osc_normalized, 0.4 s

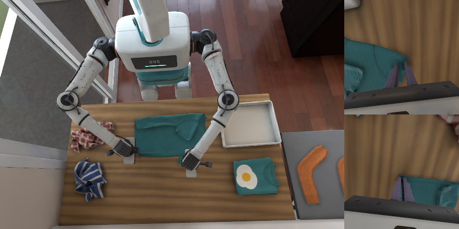R 519 -160 815, 0 0 -100, -100 -1 0, 5. L 590 143 815, 1 0 -100, 100 0 1, 20. Base. Camera 635 118 1899, -30 -6 -95, 3 100 -7

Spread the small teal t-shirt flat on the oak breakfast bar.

[-0.026, -0.001, 0.000, 0.003, 0.008, 0.000, 0.99, -0.023, 0.003, 0.000, 0.001, -0.004, -0.001, 0.92, 0.000, 0.000, 0.000]
